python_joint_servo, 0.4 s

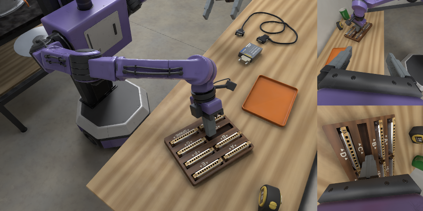R joints 111 7 65 41 71 90 -60, 736 -149 42, 43 -19 -88, 81 -36 47, 0. L joints 132 54 67 80 3 -82 126, 561 186 219, 18 -84 -51, -95 -1 -31, 94. Torso joints 431. Camera 817 -511 638, -37 47 -80, 81 59 -3
right.servo_j([1.943, 0.122, 1.126, 0.721, 1.236, 1.578, -1.044])
right.gripper.move(0.000)
left.servo_j([2.301, 0.946, 1.166, 1.399, 0.047, -1.437, 2.198])
left.gripper.move(0.094)
torso.move(0.431)

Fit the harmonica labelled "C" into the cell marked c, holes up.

right.servo_j([1.928, 0.140, 1.126, 0.755, 1.230, 1.549, -1.016])
